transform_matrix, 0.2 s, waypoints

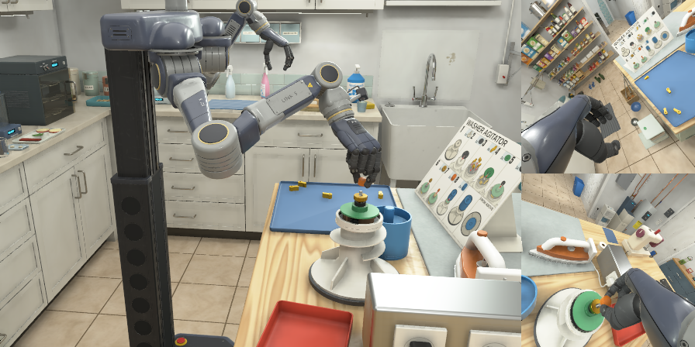R 523 -336 258, 0 0 -100, 70 -71 0, 3, tips 15 37 122, 15 64 126, 7 45 63, -10 43 56, -22 42 51. L 281 421 406, 0 0 -100, -100 0 0, 40, tips 15 -19 124, 21 -74 125, 4 -75 125, -12 -75 122, -27 -77 109. Base. Camera 406 -1359 635, -10 94 -34, 99 10 0
right matrix: 0.714 0.700 0.000 0.523 0.700 -0.714 0.001 -0.336 0.001 -0.001 -1.000 0.258; gripper: 0.003; thumb: 0.015 0.037 0.122; index: 0.015 0.064 0.126; middle: 0.007 0.045 0.063; ring: -0.010 0.043 0.056; little: -0.022 0.042 0.051
left matrix: -0.001 -1.000 0.002 0.281 -1.000 0.001 0.001 0.421 -0.001 -0.002 -1.000 0.406; gripper: 0.040; thumb: 0.015 -0.019 0.124; index: 0.021 -0.074 0.125; middle: 0.004 -0.075 0.125; ring: -0.012 -0.075 0.122; little: -0.027 -0.077 0.109
base: 0.000 0.000 0.000

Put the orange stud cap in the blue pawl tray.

right matrix: 0.714 0.700 0.000 0.525 0.700 -0.714 0.002 -0.330 0.001 -0.001 -1.000 0.260; gripper: 0.000; thumb: 0.020 0.069 0.105; index: 0.025 0.019 0.101; ring: -0.010 0.043 0.055; little: -0.022 0.042 0.050
left index: 0.021 -0.073 0.125; little: -0.027 -0.078 0.109
